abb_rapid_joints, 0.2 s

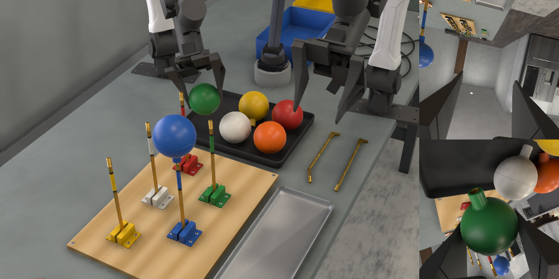R joints 44 -21 139 13 97 23, 300 -75 101, 62 44 -65, -39 89 22, 74. L joints 9 -6 102 18 91 1, 501 230 264, 90 -14 -41, 14 99 -1, 75. Camera 1339 393 842, -73 -32 -60, -37 93 -4
T_ROB_R: MoveAbsJ [43.5,-21.1,138.5,13.3,96.5,22.6], vmax, fine, tool0;
T_ROB_R: g_MoveTo 73.5;
T_ROB_L: MoveAbsJ [9.2,-6.1,101.8,18.4,90.5,1.1], vmax, fine, tool0;
T_ROB_L: g_MoveTo 75.0;

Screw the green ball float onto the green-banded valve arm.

T_ROB_R: MoveAbsJ [42.4,-21.1,134.3,12.7,94.0,21.4], vmax, fine, tool0;
T_ROB_R: g_MoveTo 69.4;
T_ROB_L: g_MoveTo 74.7;
